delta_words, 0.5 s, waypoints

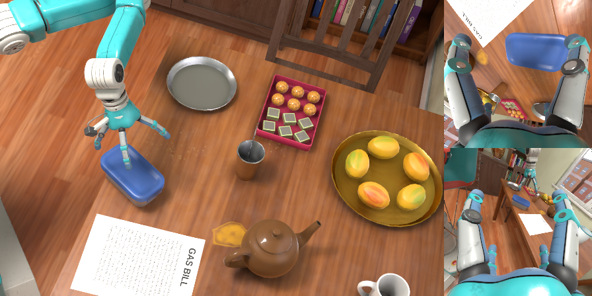R -436 1369 690, 65 19 73, 66 34 -67, 126, tips 0 -73 123, 72 0 123, 0 72 123, -72 0 123. L -22 1451 1039, 34 92 -19, -94 33 -4, 126, tips 0 85 115, 86 0 115, 0 -85 115, -85 0 115. Camera 1634, 11 81 58, 99 -13 0

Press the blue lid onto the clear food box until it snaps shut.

R right 0 tipaway 0 L right 1 up 15 tipnear 3 tipright 5 close 1t500501500i500500500m500500500r499500500
